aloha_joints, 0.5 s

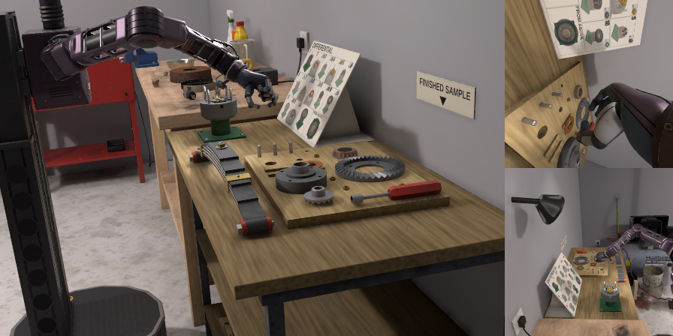R joints 115 45 -133 97 47 -70 52, 584 -338 155, 0 -67 -74, 100 0 0, 11, tips 15 23 91, 15 56 92, 5 37 63, -8 34 55, -18 33 50. Torso joints 641. Base. Camera 180 -1933 514, 21 93 -31, 97 -24 -7
[2.004, 0.788, -2.318, 1.692, 0.827, -1.226, 0.900, 0.14, 0.015, 0.023, 0.091, 0.015, 0.056, 0.092, 0.005, 0.037, 0.063, -0.008, 0.034, 0.055, -0.018, 0.033, 0.050, 0.641, 0.000, 0.000, 0.000]

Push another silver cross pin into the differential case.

[1.735, 0.708, -2.184, 1.360, 0.755, -1.084, 0.827, 0.14, 0.015, 0.023, 0.091, 0.015, 0.056, 0.092, 0.005, 0.037, 0.063, -0.008, 0.034, 0.055, -0.018, 0.033, 0.050, 0.641, 0.000, 0.000, 0.000]
